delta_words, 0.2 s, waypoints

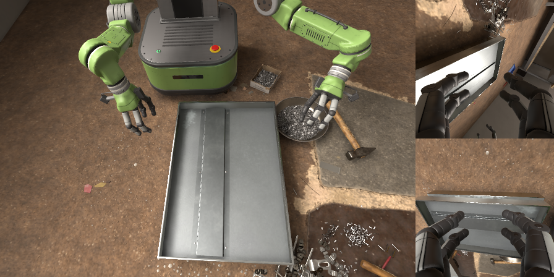R -257 647 446, 22 96 -16, 4 15 99, 65, tips 18 -43 147, 18 38 147, -18 38 147, -18 -38 147. L 288 651 421, -46 61 -65, -3 -74 -68, 61, tips 18 41 147, 18 -36 147, -18 -36 147, -18 36 147. Camera 951, -6 87 50, 100 7 0

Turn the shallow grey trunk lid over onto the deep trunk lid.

R right 0 tipaway 0 close 8t500505500i500495500m500495500r500505500 L right 0 tipaway 0 close 9t500495500i500505500m500505500r500495500
